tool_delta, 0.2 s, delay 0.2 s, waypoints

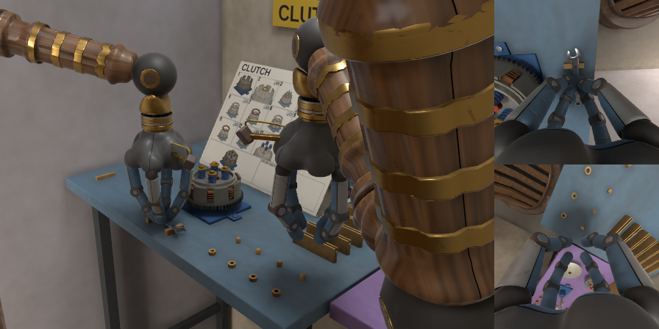R 106 374 685, 0 100 -1, 86 0 51, 29, tips 0 -25 179, 25 0 179, 0 24 178, -25 0 179. L -167 456 887, 0 100 0, -9 0 -100, 1, tips 0 9 181, 11 -2 181, 0 -12 180, -12 1 181. Base. Camera 1307, 0 36 93, 100 -1 0

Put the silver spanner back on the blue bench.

R500500500500500501499t500501499i499500500m500500500r501500500 L500500500500500501516t500513499i510502498m500490498r490499498 B500500500
